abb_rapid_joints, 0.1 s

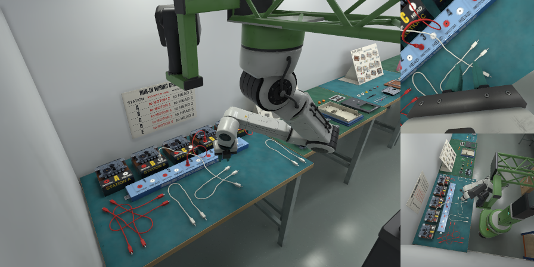R joints 104 50 -123 138 -162 92 67, 603 -68 140, 36 -19 -91, -48 -88 0, 26. Torso joints 536. Base. Camera -74 448 812, 73 -43 -53, -54 -84 -5
MoveAbsJ [104.0,49.8,-123.2,137.8,-161.7,92.3,66.8], vmax, fine, tool0;
g_MoveTo 26.0;
Set_torso [536.1];
Set_base [0.0,0.0,0.0];

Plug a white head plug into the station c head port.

MoveAbsJ [91.2,57.1,-126.0,136.0,-163.7,93.5,90.0], vmax, fine, tool0;
Set_torso [536.9];
Set_base [0.0,0.1,0.0];
